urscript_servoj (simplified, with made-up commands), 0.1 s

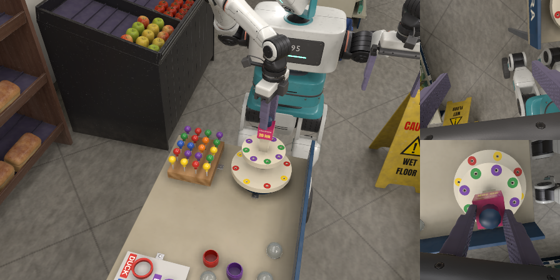R joints 143 6 -130 87 -33 73 161, 436 -37 234, 0 0 -100, -94 33 0, 42. L joints 146 58 -105 103 -52 115 -130, 340 300 353, 0 0 -100, 0 -100 0, 128. Torso joints 314. Base. Camera 1386 26 1027, -71 -19 -68, -25 97 0
right: servoj([2.4945, 0.1091, -2.2753, 1.5269, -0.5678, 1.2763, 2.8103])
right: rq_move(172)
left: servoj([2.5508, 1.0057, -1.8282, 1.7918, -0.9149, 2.0104, -2.2725])
left: rq_move(0)
set_torso([0.314])
set_base([0.000, 0.000, 0.0000])

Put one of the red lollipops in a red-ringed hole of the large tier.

right: servoj([2.4987, 0.1092, -2.2731, 1.5208, -0.5642, 1.2850, 2.8099])
set_base([0.000, 0.000, 0.0001])
